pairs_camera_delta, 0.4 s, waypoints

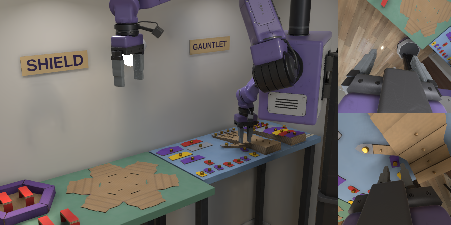R 346 124 1799, 2 96 29, 98 -8 20, 30. L -112 -95 1109, 2 96 28, 44 -26 86, 94. Base. Camera 687, -2 -96 -28

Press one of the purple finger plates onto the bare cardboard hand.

R: position x=+2 y=+33 z=+10 rotation rx=+0.0 ry=+0.0 rz=+0.1 grip=-1 | L: position x=+0 y=+0 z=+0 | base forward=+0 left=+0 turn_left=+0.0
